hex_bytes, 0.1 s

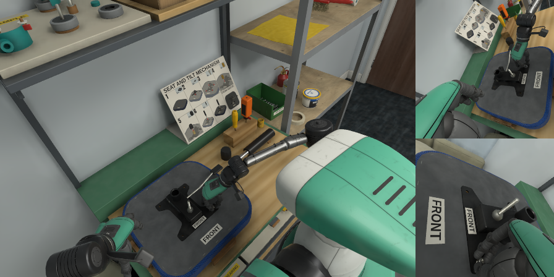R -47 923 575, 1 100 0, -99 1 -15, 3, tips 16 37 125, 24 54 126, 6 56 125, -10 42 59, -21 40 54. L -223 609 272, 0 100 1, -2 1 -100, 96, tips 15 12 123, 21 -106 124, 4 -106 125, -13 -107 122, -28 -104 102. Base. Camera 1027, -5 69 72, 100 8 0

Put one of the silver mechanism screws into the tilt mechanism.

8017FD808800800800F4C80080080080080080080080C801800800800800800800800800800800800800000800800800800800800800800800800800800800800800800800800
